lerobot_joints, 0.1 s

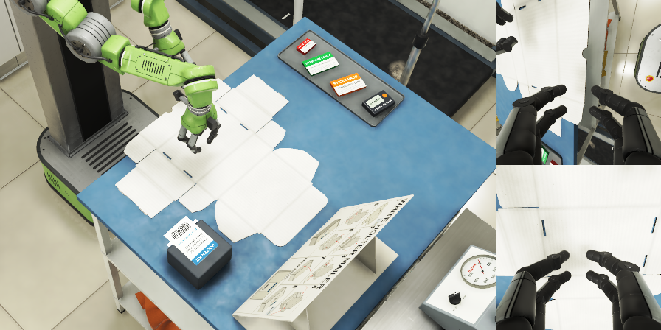R joints -16 8 36 56 44 -124 -30, 538 -67 67, 0 0 -100, 0 100 0, 24, tips 18 -20 146, 18 20 146, -18 20 146, -18 -20 146. L joints -45 -35 22 115 9 -97 73, 355 50 65, 50 -1 -87, -87 1 -50, 36, tips 18 26 147, 18 -26 147, -18 -26 147, -18 26 147. Torso joints 815. Base. Camera 1257 -805 1581, -32 43 -84, 73 68 7
{"right_j1.pos": -15.9, "right_j2.pos": 8.4, "right_j3.pos": 36.2, "right_j4.pos": 55.6, "right_j5.pos": 43.6, "right_j6.pos": -124.5, "right_j7.pos": -30.3, "right_grip.pos": 19, "right_thumb_x.pos": 18.3, "right_thumb_y.pos": -20.5, "right_thumb_z.pos": 146.4, "right_index_x.pos": 18.4, "right_index_y.pos": 19.6, "right_index_z.pos": 146.2, "right_middle_x.pos": -18.4, "right_middle_y.pos": 19.6, "right_middle_z.pos": 146.2, "right_ring_x.pos": -18.4, "right_ring_y.pos": -19.6, "right_ring_z.pos": 146.2, "left_j1.pos": -44.6, "left_j2.pos": -34.6, "left_j3.pos": 21.9, "left_j4.pos": 115.4, "left_j5.pos": 8.8, "left_j6.pos": -96.9, "left_j7.pos": 72.9, "left_grip.pos": 29, "left_thumb_x.pos": 18.3, "left_thumb_y.pos": 26.3, "left_thumb_z.pos": 147.0, "left_index_x.pos": 18.4, "left_index_y.pos": -26.0, "left_index_z.pos": 146.8, "left_middle_x.pos": -18.4, "left_middle_y.pos": -26.0, "left_middle_z.pos": 146.8, "left_ring_x.pos": -18.4, "left_ring_y.pos": 26.0, "left_ring_z.pos": 146.6, "t1.pos": 814.8, "forward.pos": 0.0, "left.pos": 0.0, "turn_left.pos": 0.0}

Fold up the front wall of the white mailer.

{"right_j1.pos": -15.9, "right_j2.pos": 8.4, "right_j3.pos": 36.1, "right_j4.pos": 55.6, "right_j5.pos": 43.5, "right_j6.pos": -124.3, "right_j7.pos": -30.4, "right_grip.pos": 19, "right_thumb_x.pos": 18.4, "right_thumb_y.pos": -19.7, "right_thumb_z.pos": 146.6, "right_index_x.pos": 18.4, "right_index_y.pos": 19.8, "right_index_z.pos": 146.2, "right_middle_x.pos": -18.4, "right_middle_y.pos": 19.8, "right_middle_z.pos": 146.2, "right_ring_x.pos": -18.4, "right_ring_y.pos": -19.8, "right_ring_z.pos": 146.2, "left_j1.pos": -44.8, "left_j2.pos": -34.5, "left_j3.pos": 21.7, "left_j4.pos": 115.2, "left_j5.pos": 8.3, "left_j6.pos": -96.4, "left_j7.pos": 73.0, "left_grip.pos": 29, "left_thumb_x.pos": 18.4, "left_thumb_y.pos": 25.9, "left_thumb_z.pos": 147.1, "left_index_x.pos": 18.4, "left_index_y.pos": -25.6, "left_index_z.pos": 146.7, "left_middle_x.pos": -18.4, "left_middle_y.pos": -25.6, "left_middle_z.pos": 146.7, "left_ring_x.pos": -18.4, "left_ring_y.pos": 25.6, "left_ring_z.pos": 146.7, "t1.pos": 814.8, "forward.pos": 0.0, "left.pos": 0.1, "turn_left.pos": 0.0}
